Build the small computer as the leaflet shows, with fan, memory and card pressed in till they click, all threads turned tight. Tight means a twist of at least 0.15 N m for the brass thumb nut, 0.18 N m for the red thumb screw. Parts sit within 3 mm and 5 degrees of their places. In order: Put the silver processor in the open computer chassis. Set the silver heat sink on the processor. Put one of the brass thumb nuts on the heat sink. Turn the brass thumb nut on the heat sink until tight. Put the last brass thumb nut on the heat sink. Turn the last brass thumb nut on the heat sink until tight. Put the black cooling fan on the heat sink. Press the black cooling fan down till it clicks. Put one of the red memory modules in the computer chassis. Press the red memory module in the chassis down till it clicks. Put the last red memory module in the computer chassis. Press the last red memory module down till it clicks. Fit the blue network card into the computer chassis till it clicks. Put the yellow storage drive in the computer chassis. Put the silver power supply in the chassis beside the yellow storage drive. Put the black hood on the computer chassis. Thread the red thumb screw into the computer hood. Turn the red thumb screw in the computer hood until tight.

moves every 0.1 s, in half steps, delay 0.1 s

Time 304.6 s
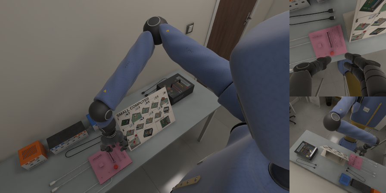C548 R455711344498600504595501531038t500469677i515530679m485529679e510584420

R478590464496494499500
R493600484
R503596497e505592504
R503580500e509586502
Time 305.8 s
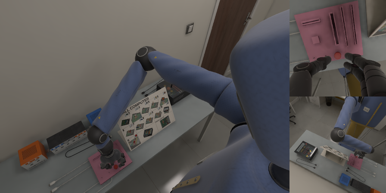C548 R448748333501600500593500537038t500469677i515530679m485529679e501613414

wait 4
R501500498
hold
hold
hold
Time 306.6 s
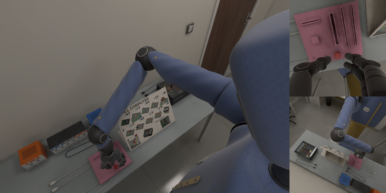C548 R448748334501600500593500537038t500469677i515530679m485529679e501613414

R497508497
R494520498
R494528498
R497530497
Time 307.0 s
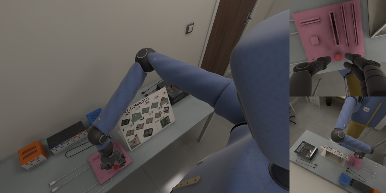C548 R448751334501600500593499537038t500469677i515530679m485529679e501615413

R501526496
R501518498
R500508500502498501500
R500500497
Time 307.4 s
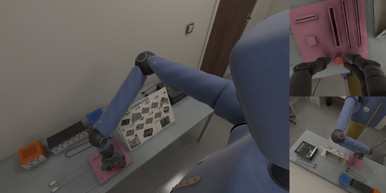C548 R448756334501600500593499537038t500469677i515530679m485529679e501619412

hold
hold
Rt500504500i500495500m500494500
Rt500505500i500494500
Rt500505500i500494500m500494500
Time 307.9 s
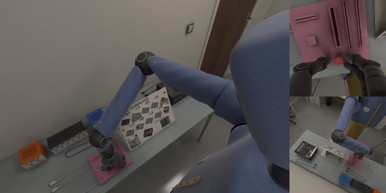C548 R447756333500600500593500537036t500470677i515529678m485528679e501619412

Rt500505500i500494499m500493499
Rt500505500i500494500m500493500
Rt500505500i500494500m500494500
Rt500505500i500495500m500494500
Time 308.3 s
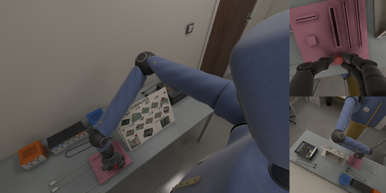C548 R447756333500600500593500537021t500477677i515522678m485520678e501619412

Rt500502500i500494500m500494500
Rt500502499i500498499m500497499
Rt500507497i500495498m500495497
Rt500512495i500492496m500492496
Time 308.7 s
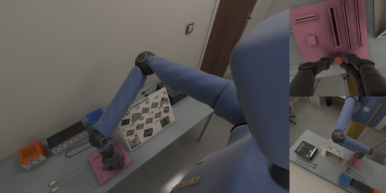C548 R448756334500600500593500537016t500479677i515518679m485517679e501619412

Rt500512495i500491496m500491496
Ri500491497
Rm500491497
hold
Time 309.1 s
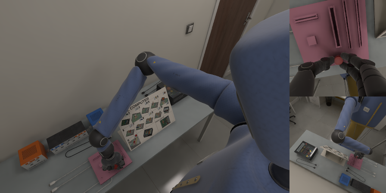C548 R447756333500600500593500537014t500480676i515517678m485516678e501619412

hold
R503480500
R510462503
R533456516
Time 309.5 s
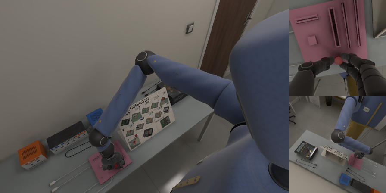C548 R448754334500600500593500537014t500480676i515517678m485516678e501618412

R560460531
R580468542e565468553
R589474546
R590478548
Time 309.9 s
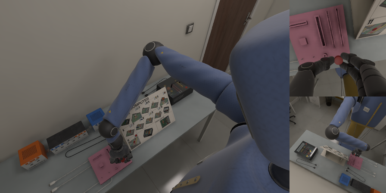C548 R462746342500600500593500537014t500480676i515517678m485516678e511611421

R592480549500498497500
R592482549
R592484549e594480546
R592486549500498500500e603478545
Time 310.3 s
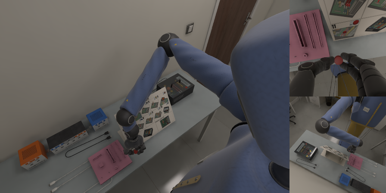C548 R482742354500600500592500538014t500480676i515517678m485516678e530607433

R593486550e609480540
R592486549e613480538
R591486550
R587486555500498497500
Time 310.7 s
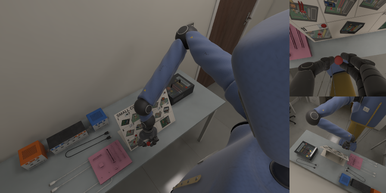C548 R500740364499600500592501539014t500480676i515517678m485516678e553602443

R587486558
R583484560501498498500
R580484563e635478509
R578486569501498498500e638476501
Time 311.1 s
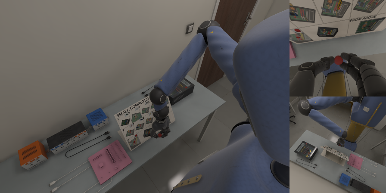C548 R519737377500600500591500540014t500480676i515517678m485516678e581599448

R575486569e644480491
R573486572500498500500e641482485
R570486575
R567482580
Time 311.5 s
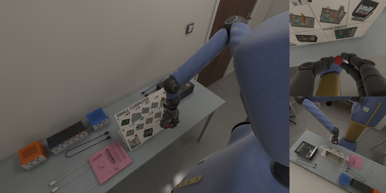C548 R537734396500600499591501542014t500480676i515517678m485516678e612594447

R565488581501498498500
R558484584e618518462
R554484585501498498500
R555486588e601530458
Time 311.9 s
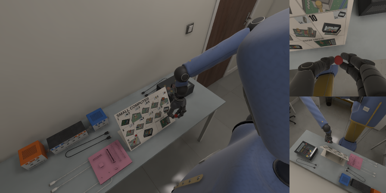C548 R551731415500600499590500543014t500480676i515517678m485516678e640593440

R549484592e579520463
R546486592501498498500e564504469
R540484594e545498477
R540486594e536496481
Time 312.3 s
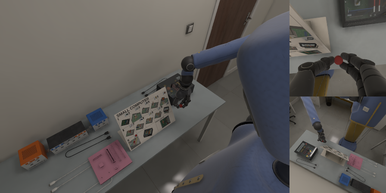C548 R561728436500600499590501544014t500480676i515517678m485516678e658597433

R540486594e528496484
R540486597503498500500e520496488
R538486596
R538488596
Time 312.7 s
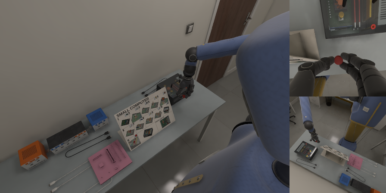C548 R570726458500600499589501545014t500480676i515517678m485516678e664596429

R540490594
R538492596501498498500
R537494594e484494510
R533500583e483494512
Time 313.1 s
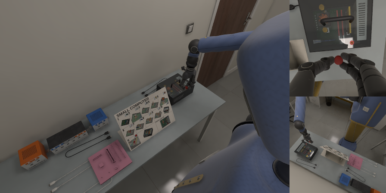C548 R578725480500600499589501546014t500480676i515517678m485516678e664595429

R527504568e483500512
R519514544e480506512
R511518522e481508510
R505512507
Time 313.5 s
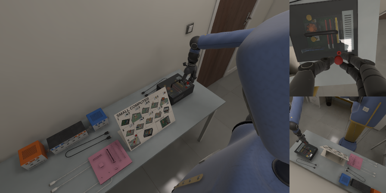C548 R583728493500600499589501546014t500480676i515517678m485516678e660595431

hold
R498496496
hold
hold
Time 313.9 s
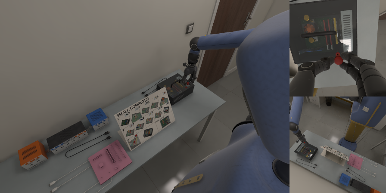C548 R584729494500600499589500546014t500480676i515517678m485516678e660595431

hold
hold
hold
R498494496
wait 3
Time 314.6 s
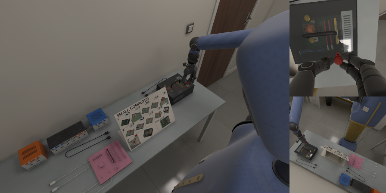C548 R583729494500600500589500546014t500480676i515517678m485516678e660595431

R500498497
R500502497
R500506497
R498506496
R498506496502498501500
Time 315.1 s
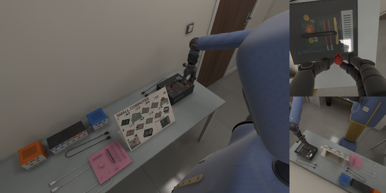C548 R583730494500600500589500546014t500480676i515517678m485516678e659596432

R498506496
R500506497t500510497i500490496
R500504497
R498504496
